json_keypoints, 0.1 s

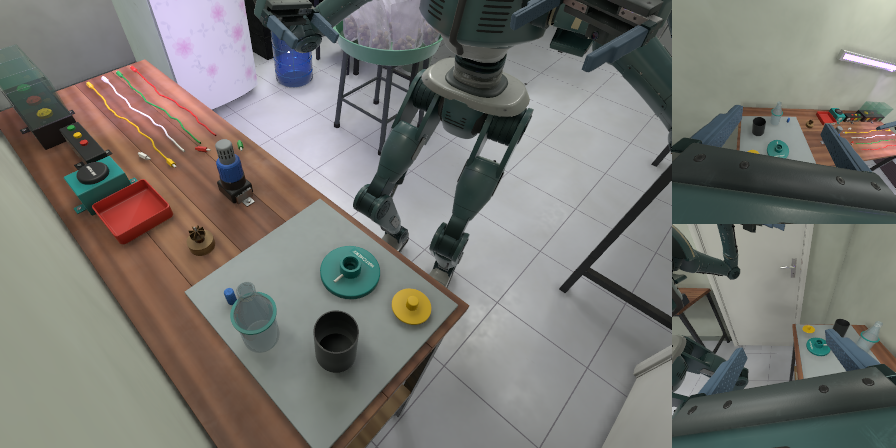R 388 -202 330, 15 94 -30, 97 -8 24, 110. L 424 229 465, 87 -41 -27, -43 -90 1, 110. Base. Camera 978 305 683, -51 -38 -77, -61 79 1
{"right": {"points": [369.4, -315.5, 365.3, 324.9, -197.1, 314.0, 450.6, -207.5, 345.5]}, "left": {"points": [320.1, 278.9, 496.9, 396.7, 170.3, 465.7, 452.2, 287.9, 463.9]}, "base": [0.0, 0.0, 0.000]}

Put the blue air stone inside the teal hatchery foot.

{"right": {"points": [370.8, -314.2, 365.1, 326.1, -195.9, 313.8, 451.9, -206.3, 345.1]}, "left": {"points": [321.7, 280.3, 496.1, 398.2, 171.7, 464.8, 453.7, 289.3, 462.8]}, "base": [17.0, 14.9, -0.015]}
